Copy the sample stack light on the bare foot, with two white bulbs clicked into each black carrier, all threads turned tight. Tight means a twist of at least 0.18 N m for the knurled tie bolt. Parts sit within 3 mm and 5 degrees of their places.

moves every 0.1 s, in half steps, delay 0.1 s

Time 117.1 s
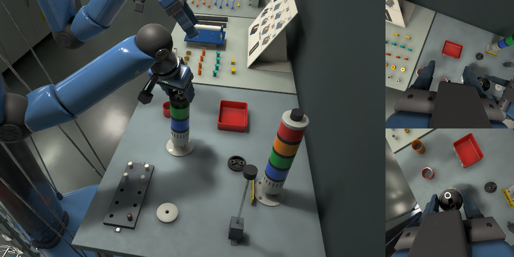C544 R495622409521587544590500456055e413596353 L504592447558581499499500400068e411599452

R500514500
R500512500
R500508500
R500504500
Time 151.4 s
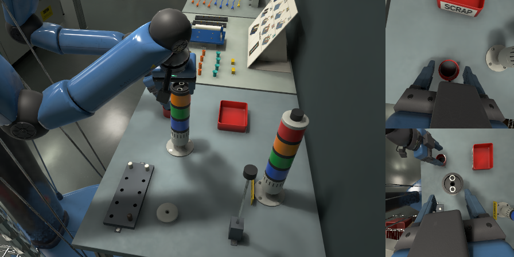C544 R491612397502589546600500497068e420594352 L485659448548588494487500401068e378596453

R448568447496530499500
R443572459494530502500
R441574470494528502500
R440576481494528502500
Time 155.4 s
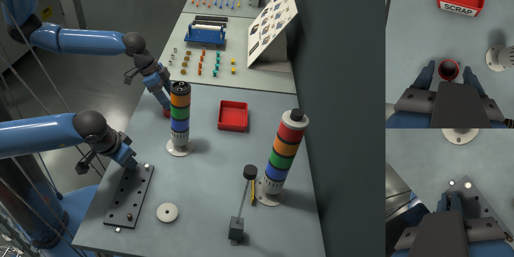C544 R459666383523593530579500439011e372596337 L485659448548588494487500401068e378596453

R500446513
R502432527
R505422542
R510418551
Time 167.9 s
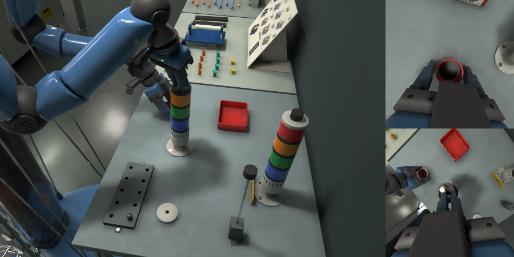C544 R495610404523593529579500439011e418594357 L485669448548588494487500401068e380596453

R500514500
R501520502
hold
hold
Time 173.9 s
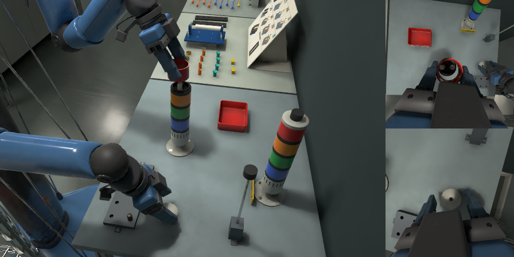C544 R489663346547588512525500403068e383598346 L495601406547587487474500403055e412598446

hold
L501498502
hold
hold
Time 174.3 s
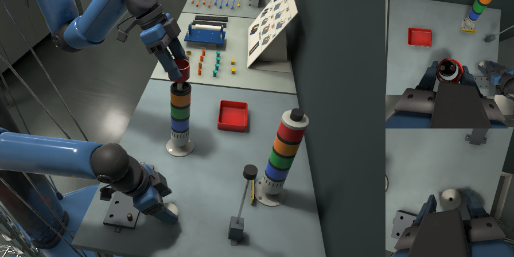C544 R490663346547588512526500403068e383599346 L495601406547587487474500403055e413598446

hold
R500516500 L504504501
R501532502 L509506501502500501500
R501530502 L506512500
R500520500 L502518499500500500500
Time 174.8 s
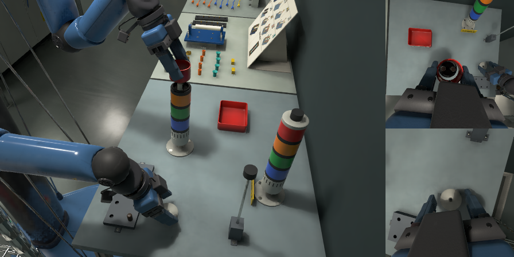C544 R490667346547588512526500403068e384599346 L496602406546588488474500403055e413598446

R499512498 L498524501
L498526501
R498500501 L500522500
L500518500
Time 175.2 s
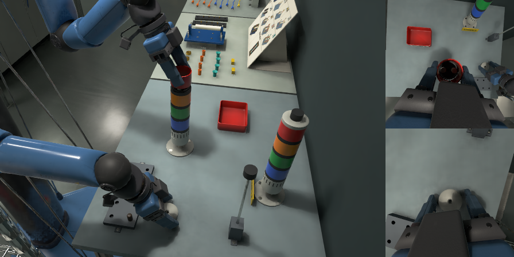C544 R490670346547587512526500403068e385599346 L496607406546588488474500403055e411598447

L500512500
L500508500
hold
L498504501
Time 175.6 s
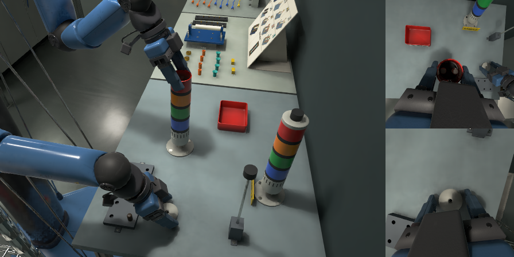C544 R490670346547587512526500403068e385599346 L496610406546588488474500403055e409599448

hold
L500504500
R500498500500500500482 L500504500501500502513
hold
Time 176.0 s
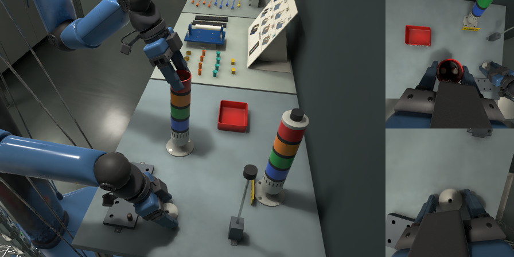C544 R490670346547587512526500403068e385599346 L496610406547588487474500403055e409599448

R500500500
hold
R500498500 L500496500
R500488500 L500478500
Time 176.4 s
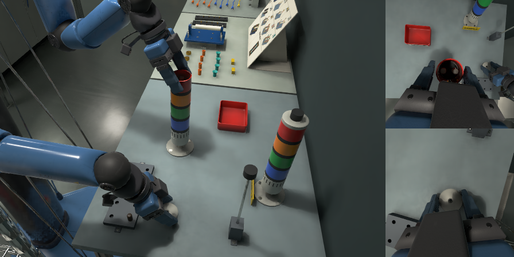C544 R490670346547587512526500403055e385599346 L496611406546588488474500403068e409599448

R501474502500500500494 L500460500
R502452506 L500448508
R501432510 L503446524
R503416522 L508464554
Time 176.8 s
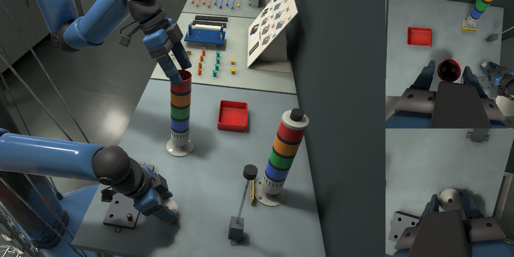C544 R490664347547587512525500403055e384599346 L496603407546588488474500403068e413598446

R504406534 L514488579
R506402546 L516508591
R506404553 L516520593
R507408556 L515530590
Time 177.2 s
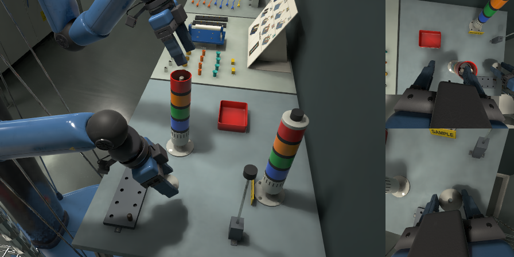C544 R490644354547588512525500403055e383598345 L499599423546588487474500404068e413598449

R508412558 L513536584
R509414562 L510542572
R508416567 L509544556
R509418570 L505542536
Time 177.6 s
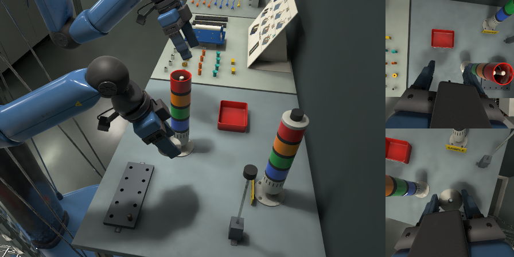C544 R492624367547587512525499403055e390599344 L502607441546588487474500404068e408599452

R510420574 L502534520
R509424577 L500520508
R510428579
R509432583
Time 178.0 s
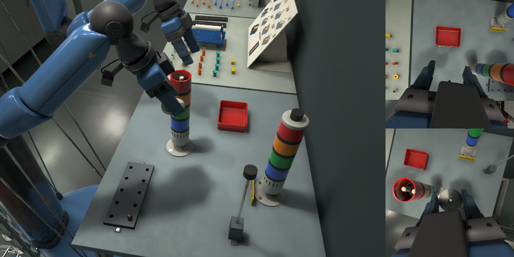C544 R493606383547587512525499403055e404598350 L503614447546588487474500403068e404599452

R509440585
R508464581
R507488571
R505514542
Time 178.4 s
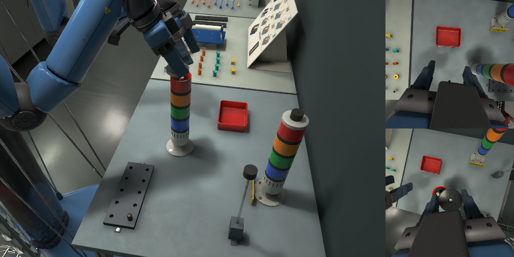C544 R495594401547588512525500403055e417594361 L503614447546588488474500403068e404599452

R501530516
R498524501
hold
hold
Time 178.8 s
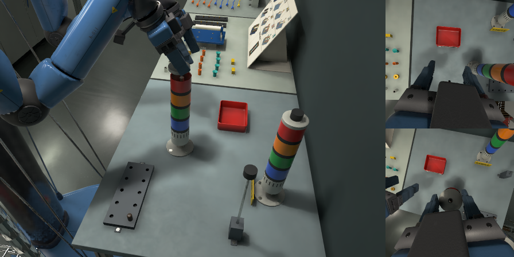C544 R496598407547587512525500403055e416594362 L503614447546588488474500403068e404599452

hold
R501500502
hold
R502500501
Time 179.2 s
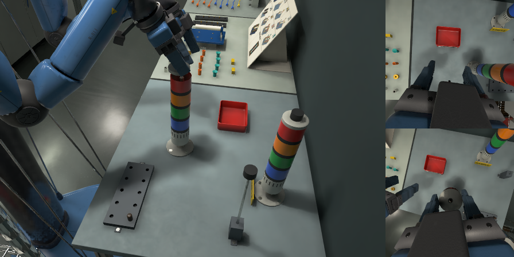C544 R496598407547587512525500403055e416594362 L503614447546588488474500403068e404599452

R504504501
R504508501
R502512501
R501514502
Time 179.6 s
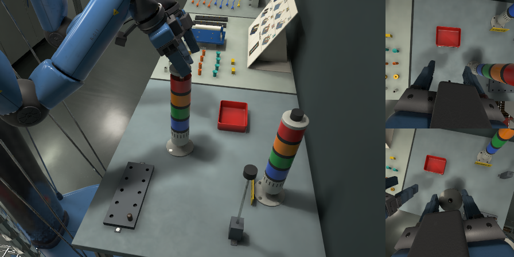C544 R497599407547588512525500403055e416594362 L503614446546588488474500403068e404599452

R500514500
R500514500
R500510500
R498506499
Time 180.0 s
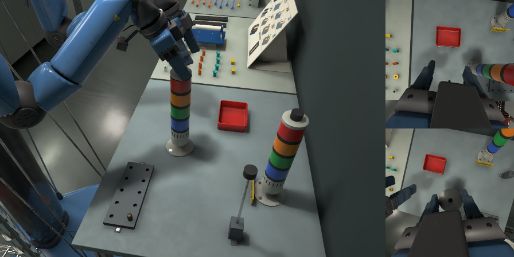C544 R497602408547587512525500403055e415595361 L503614447546588488474500403068e404599452

hold
hold
R500504500
hold
R500504500501500502513
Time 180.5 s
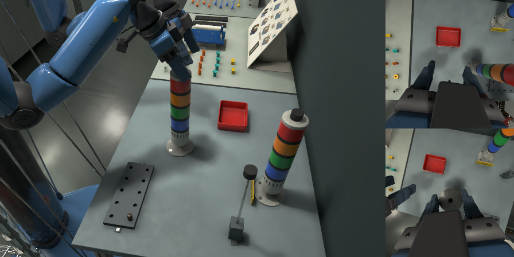C544 R497603407547587512525500403055e415595361 L503614447546588488474500403068e404599452

hold
hold
hold
hold
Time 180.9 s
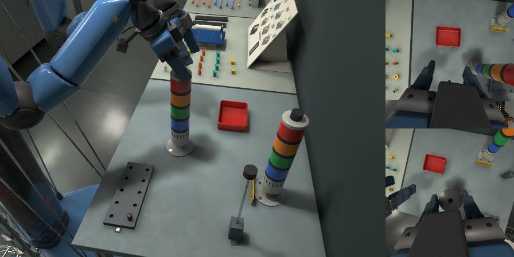C544 R497603407547587512525500403062e415595361 L503614446546588488474500403068e404599452

hold
R500490500
R500476500
R507468488501500498500
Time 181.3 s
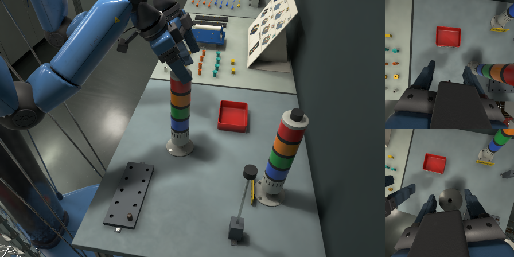C544 R497603408547588513525500403068e415595361 L503614446546588488474500403068e404599452

R517472466501500491500
R528478441504500486500
R537484422505500482500
R542488412504500480500
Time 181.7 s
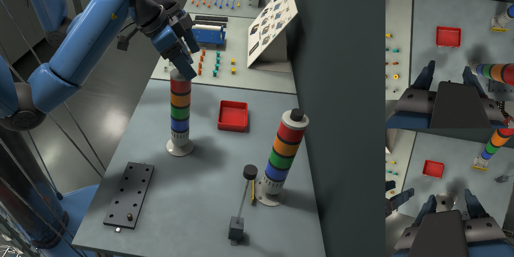C544 R501597400552584514526501403068e415595359 L503614447546588488474500403068e404599452

R544492411504500478500
R544494411506500477500
R542494414506500479500
R542496414504500480500
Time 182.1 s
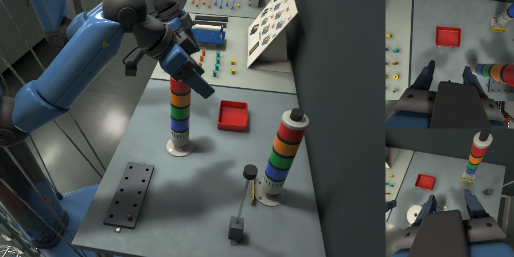C544 R510595381564574518526500403068e410597351 L503614446546588488474500403068e404599452

R542500412504502478500
R542500412506502477500
R542502412506500479500
R542504412504500480500
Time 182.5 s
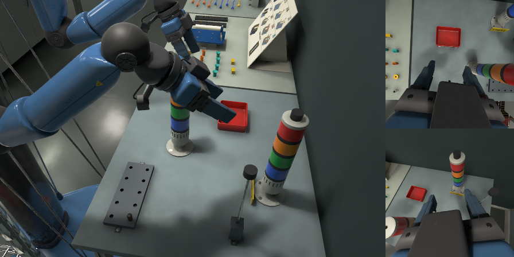C544 R520594361575562520526500403068e407598346 L503614447546588488474500403068e404599452

R542508412504502478500
R538512419504502480500
R533516429505500482500
R525520444504500484500
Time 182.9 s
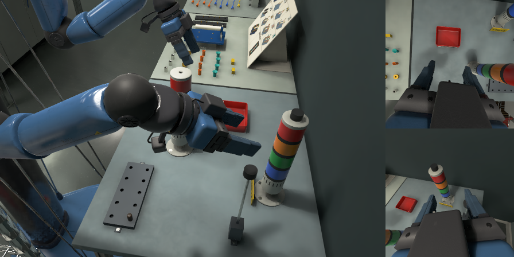C544 R529596342584549523526500403068e407598342 L503614446546588488474500403068e404599452

R516524464503502489500
R509520483502502493500
hold
hold
